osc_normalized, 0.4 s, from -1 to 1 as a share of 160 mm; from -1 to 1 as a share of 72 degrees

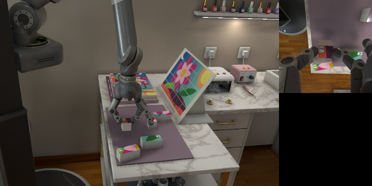R 266 -363 119, 1 0 -100, 82 -57 1, 33, tips 0 -29 175, 30 98 175, 0 27 178, -30 98 175. Base. Camera -403 -1050 717, 66 61 -44, 70 -71 6

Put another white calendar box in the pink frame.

[0.394, 0.520, -0.005, 0.000, 0.000, 0.000, 0.76, 0.000, 0.000, 0.000, 0.000, 0.000, 0.000, 0.000, 0.000, 0.000, 0.000, -0.011, 0.006, 0.000, 0.000, 0.000]
